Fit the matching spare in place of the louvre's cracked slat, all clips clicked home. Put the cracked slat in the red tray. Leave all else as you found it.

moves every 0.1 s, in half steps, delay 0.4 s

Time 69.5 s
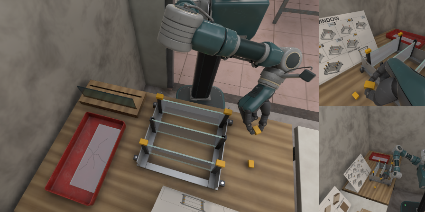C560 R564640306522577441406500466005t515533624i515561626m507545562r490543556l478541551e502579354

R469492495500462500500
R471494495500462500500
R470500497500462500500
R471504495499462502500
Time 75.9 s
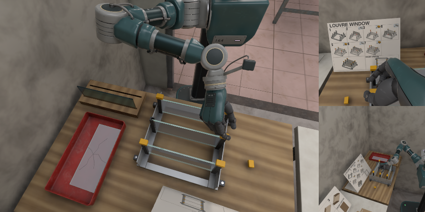C560 R545635302550577459437500423013t515527624i515567626m506543572r490540564l478540558e463590371

R537508495500540500500l500499501
R537514495500540500500
R537522495500540500500
R537532495500540500500
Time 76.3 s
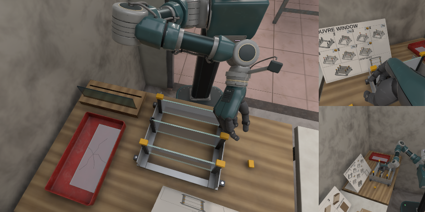C560 R550633300538577448419500441013t515527624i515567626m506543574r490540566l479540559e475584363

R536552492500540500500
R536570492498540499500
R536586492498538499500e597542468
R535594494500536500500e592552473
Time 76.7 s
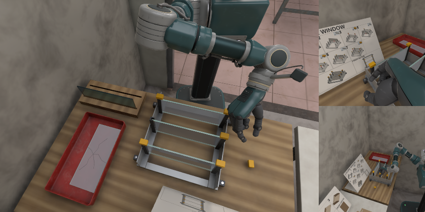C560 R557636298522576439406500466013t515527624i515567626m506543574r490540566l479539560e494582354

R531590494500530500500e570576472
R526582494500522500500e545598472
R521568495498512499500e525590479
R517558498500506500500e518574487
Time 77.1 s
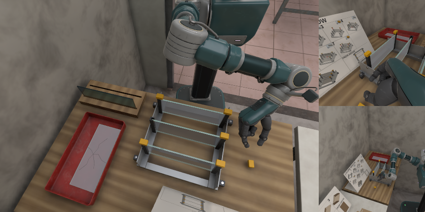C560 R563649296504576435400500494013t515527624i515567626m506543574r490540566l479539560e513590347

R510540499e508552493
R507526499e502534496
Re501516498
hold
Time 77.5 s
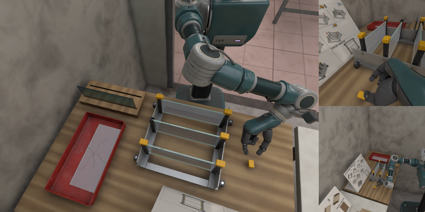C560 R569666295493576435401500511013t515527624i515567626m506543574r490540566l479539560e524607341

hold
hold
hold
R499502502
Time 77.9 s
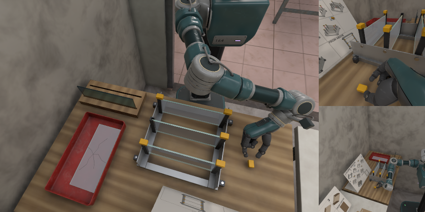C560 R570672294492576436401500512013t515527624i515567626m506543574r490540566l479539560e525615340

hold
R499502502
R499502502
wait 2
R500506496497500501500
R502514488i499499499e505522498
R502522480e504536497
R500526479500502500500e502546496
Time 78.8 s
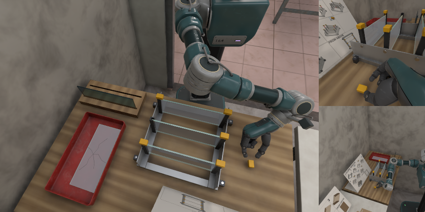C560 R570672294492576436401500512013t515527624i515567626m506543574r490540566l479539560e525615340

R498522483
R499518488t500502500i500498500
R501510494t500504500i500496500e497524501
R500508496t500504500e500526500
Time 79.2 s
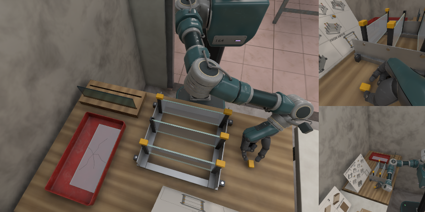C560 R570675290491576435401500513012t515527624i515566625m506543574r490540566l479539560e525621340

Rt500504500i500496500e500516500
Rt500504500i500496500
Rt500504500
R501500503t500504499i500496499
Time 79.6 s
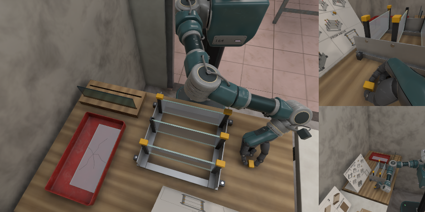C560 R570678288491576435401500513008t515530624i515563625m506543574r490540566l479539560e525626340

Rt501509497i502491497m500500497r500500497l501501498
Rt501513495i502487495
Rm500500497r500500497l501500497
Rt501514496i502487496m500500497r500500497l501500497
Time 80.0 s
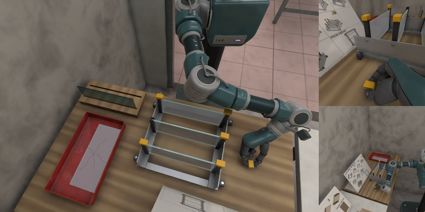C560 R570678288491575435401500513006t515532625i515562626m506543574r490540566l479539560e525627340

R501498503m500500497r500500497
R501486503m500500497r500500497l500500498
R499470502m500500497r500500497l500500498
R491446504498496499500
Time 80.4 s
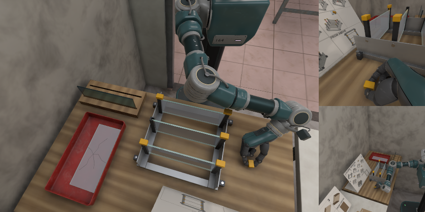C560 R570678288491575435401500513004t515533624i516560625m506544571r490540563l479539557e525626340

R485426508500492500500m500500497r500501497l500501498e472426501
R473408513500488500500e459390508
R465398515499484502500m500500497l500501498e453366520
R457394516500480500500e445362534
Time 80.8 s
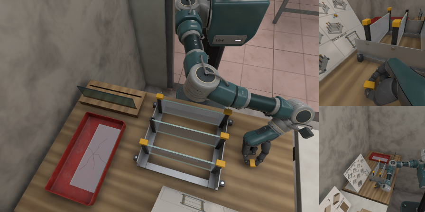C560 R569674288492575435401500513004t515533624i516561625m506544568r490540560l479539554e525625340

R456396517500480500500t502514496m500501498r499501499l500501499e443366547
R451410519502478501500e430400549
R446426521502476501500e411444543
R436450522502470501500r500501499e390478540
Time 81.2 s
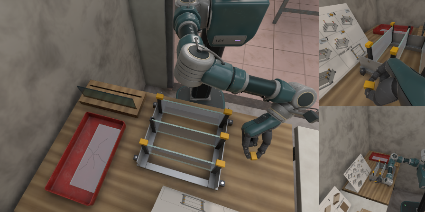C560 R564654290498575434400500503004t515533624i516561625m506544565r490541557l479540552e517605342

R428470525500466500500
R421486528500464500500
R418496530499462502500
R416500530499462502500
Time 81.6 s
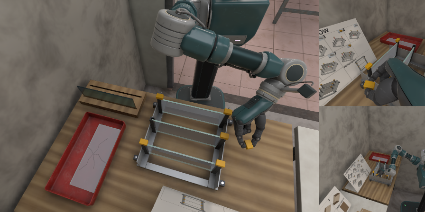C560 R553637294509575435401500486005t515533624i516561625m506545563r490542557l478541551e502584351

R416500530500462500500
R416500530500460500500
R418500530500460500500
R419500529501462503500
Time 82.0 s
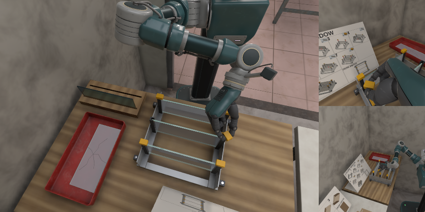C560 R535634301528575441410500457005t515533624i516561625m506545563r490542556l478541551e469586367

R417498528501462503500e423562626
R417500528500460500500
R417500528500460500500
R417508528499460502500
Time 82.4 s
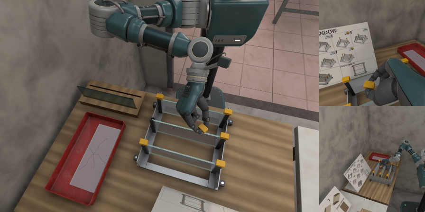C560 R520634306542575450423500436005t515533624i516561625m506545563r490542556l478541551e450594384

R419514527499462502500
R422522526499464502500
R428526525499466502500
R438530521499476502500
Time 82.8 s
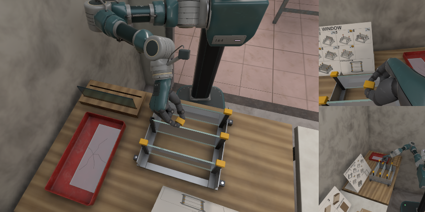C560 R504634313554576464444501417005t515533624i516561625m506545563r490542556l478541551e437608409

R454528518500488500500
R471524512500494500500
R485516508
R494508503
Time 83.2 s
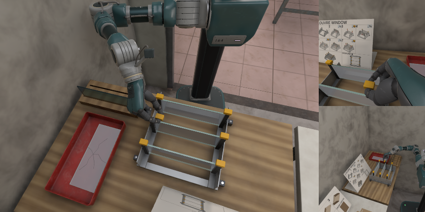C560 R487639319562576479468500405005t515533624i516561625m506545563r490542556l478541551e435622427

R501504503
hold
hold
Rt503513496
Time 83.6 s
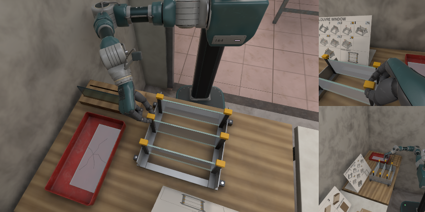C560 R482642321563575480470500405005t515533624i516561625m506545563r490542556l478541551e435624431

hold
hold
R504500500
hold
hold
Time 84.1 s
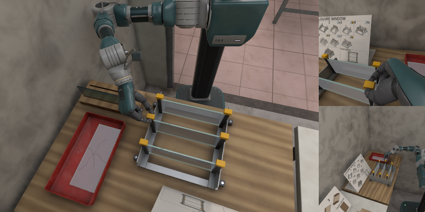C560 R482643321563575480470500405005t515533624i516561625m506545563r490542556l478541551e435624431

hold
R505504503
R508508502502498501500
R510512503
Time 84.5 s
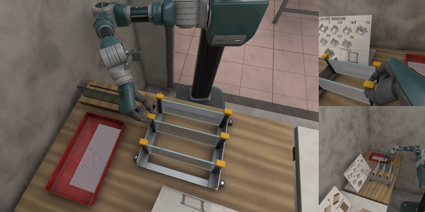C560 R482643321563575481470500405005t516533624i516561625m506545563r490542556l478541551e435624431

R505512503
R503512504
R499510502
R500510500
R499510502
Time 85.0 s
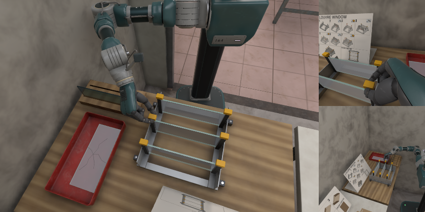C560 R484644321563576482471501404005t516533624i516561625m506545563r490542556l478541551e435624430

R501508503
R504508502
hold
R502506501
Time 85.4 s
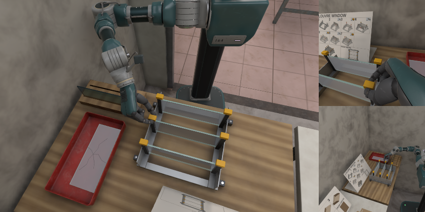C560 R483646321563576482471501404005t516533624i516561625m506545563r490542556l478541551e435624431

hold
hold
R504504502t500513495
R504502500
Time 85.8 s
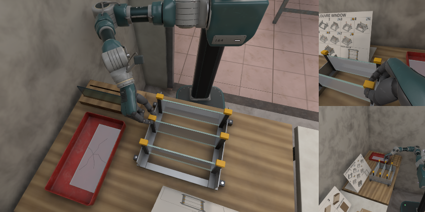C560 R483647321563576481471500404005t516533624i516561625m506545563r490542556l478541551e435625431

R504500500
R504498502
R504498502
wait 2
Rt501507498i501493498
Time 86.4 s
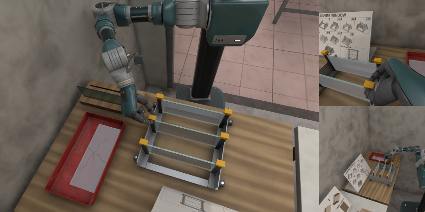C560 R483646321563576482471501404005t516533624i516561625m506545563r490542556l478541551e435625431

R502502501t501500500i500499500
Rt500499500i500501500
Rt500499500i500502500
Rt500498500i500502500
Rt500501500i500499500
R499494502t500495500i500505500m500500501r500500501l500500501
R494484503t500489500i500511500m500500502r500500503
R486468509t500487500i500513500m500499507r500499503l501498505
R482454513i499510500m500500506r500498507l500499503
R481440522m500500506
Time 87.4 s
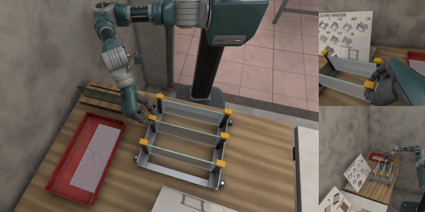C560 R483646321563576482471501404008t515530624i516563626m506545563r490542556l478541551e435625431

R483432532m500500505r500500504l501498503
R484426542m500499504r500500502l501498503
R487424545r500500502e503514506
R490426544500498500500l500500502
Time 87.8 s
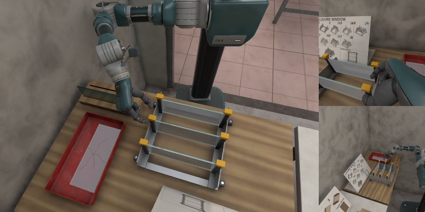C560 R480639323563576482471501404027t515518624i515576626m506544569r490541561l478540555e435625432

R490430540
R492448532l500501501
R496466520l500501501
R500486509
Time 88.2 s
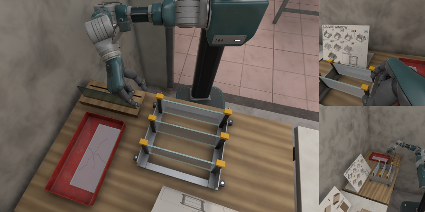C560 R476623331562576481471500404028t515517624i515577626m506543574r490540565l479538558e435627434

R503496504
hold
hold
hold
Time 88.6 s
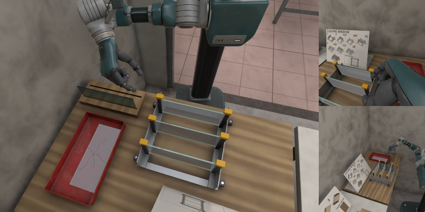C560 R474613337563576482471500404028t515517624i515577626m506543574r490540566l478539559e435627434

hold
hold
hold
hold
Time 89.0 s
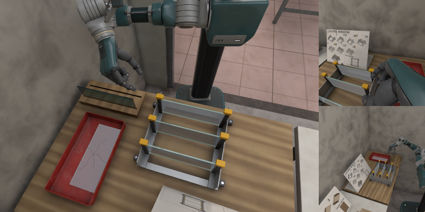C560 R474613337563576482472501404028t515517624i515577626m506543574r490540566l478539560e435627434

hold
hold
hold
hold
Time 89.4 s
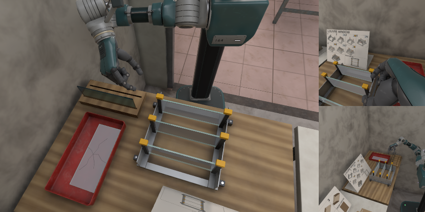C560 R474613337563576482472501404028t515517624i515577626m506543574r490540566l478539560e435627434

done
